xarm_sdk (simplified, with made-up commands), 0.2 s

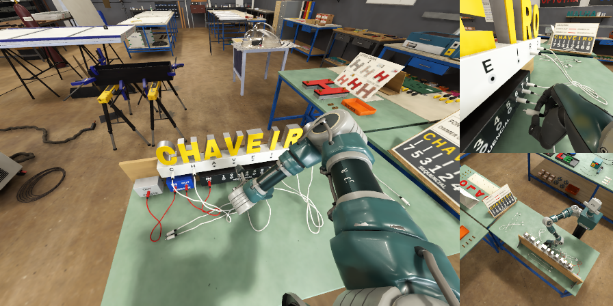R 486 -228 64, 59 -11 -80, -1 -99 13, 1, tips 17 34 106, 19 56 108, 6 44 65, -10 43 58, -21 41 53. Base. Head -11 46. Camera 133 -19 667, 68 -14 -72, -20 -98 0
arm.set_servo_cartesian([485.9, -228.5, 64.5, 170.5, -35.9, 4.9])
arm.set_gripper_position(7)
arm.move_thumb(17.4, 34.4, 106.1)
arm.move_index(18.9, 55.9, 108.3)
arm.move_middle(6.2, 44.3, 65.2)
arm.move_ring(-9.6, 42.5, 58.1)
arm.move_little(-21.4, 40.6, 52.6)
base.move(0.0, 0.0, 0.0)
head.move(-11.5, 45.8)

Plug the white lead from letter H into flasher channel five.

arm.set_servo_cartesian([491.2, -228.3, 45.6, 170.1, -35.1, 5.4])
arm.set_gripper_position(0)
arm.move_thumb(18.4, 40.4, 104.1)
arm.move_index(19.9, 49.9, 105.3)
arm.move_middle(6.2, 44.3, 64.2)
arm.move_ring(-10.6, 42.5, 57.1)
arm.move_little(-21.4, 41.7, 51.6)
base.move(-0.1, 0.0, 0.0)
head.move(-11.4, 45.8)
